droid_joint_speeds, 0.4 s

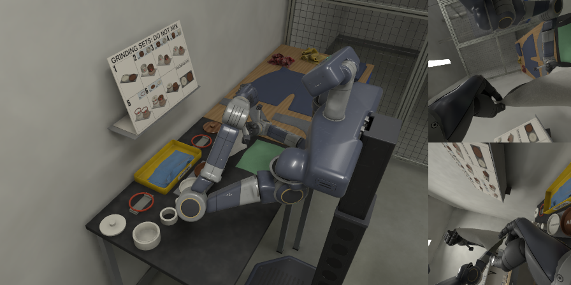R joints 74 21 -63 77 135 -96 22, 389 -177 251, -46 69 55, 83 56 -1, 27, tips 15 18 124, 15 76 126, 7 44 75, -10 40 66, -21 39 59. L joints 32 80 -31 122 92 -70 -54, 369 -13 496, 76 -54 -37, 53 84 -14, 0, tips 13 -40 125, 17 -52 126, 7 -45 63, -10 -43 56, -22 -42 51. Torso joints 604. Base. Camera -92 982 1170, 38 -68 -63, -87 -49 1

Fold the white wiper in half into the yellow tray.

[0.40, -0.29, -0.03, 0.23, -0.27, 0.04, 0.04, 0.72, 0.000, 0.000, 0.000, 0.000, 0.000, 0.000, 0.000, 0.000, 0.000, 0.000, 0.000, 0.000, 0.000, 0.000, 0.000, 0.01, 0.06, -0.05, 0.03, -0.16, 0.01, 0.15, 1.00, 0.000, 0.000, 0.000, 0.000, 0.000, 0.000, 0.000, 0.000, 0.000, 0.000, 0.000, 0.000, 0.000, 0.000, 0.000, 0.000, 0.000, 0.000, 0.000]
